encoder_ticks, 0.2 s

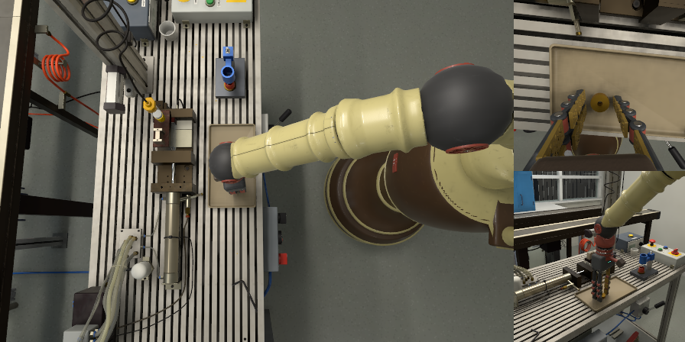R joints -12 35 25 75 -1 44 -5, 685 134 30, 0 -1 -100, 29 -96 1, 45. Torso joints 246. Camera 610 251 985, 2 -15 -99, -99 -14 0
1915,2441,2338,2906,2042,2550,1995,45,246

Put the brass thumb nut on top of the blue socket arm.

1914,2439,2340,2909,2041,2545,1996,5,246
